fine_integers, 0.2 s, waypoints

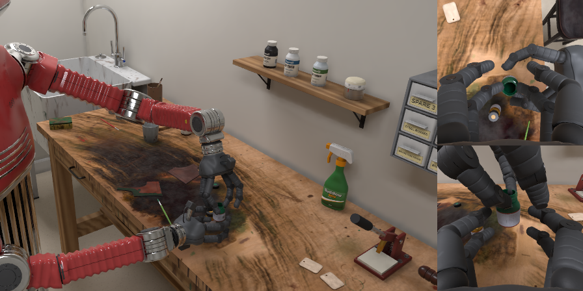R 646 75 105, 60 78 -17, 79 -61 0, 52, tips 18 -34 147, 18 34 147, -18 34 147, -18 -34 147. L 661 72 157, 27 -33 -91, -77 -63 0, 46, tips 18 31 147, 18 -31 147, -18 -17 145, -18 17 145. Camera 722 -995 874, -7 89 -45, 99 10 5
64618,7534,10467,-18350,-9054,-15427,5168,1842,-3387,14680,1842,3381,14684,-1842,3382,14684,-1842,-3380,14683,66121,7168,15709,26181,-12386,5828,4611,1842,3135,14686,1842,-3076,14670,-1842,-1677,14455,-1842,1712,14464

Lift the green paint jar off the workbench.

64396,7739,10467,-18348,-9056,-15424,3643,1842,-2509,14685,1842,2545,14689,-1842,2546,14689,-1842,-2543,14689,66141,7148,15777,26187,-12378,5827,4589,1842,3127,14593,1842,-3055,14685,-1842,-167,13788,-1842,188,13794
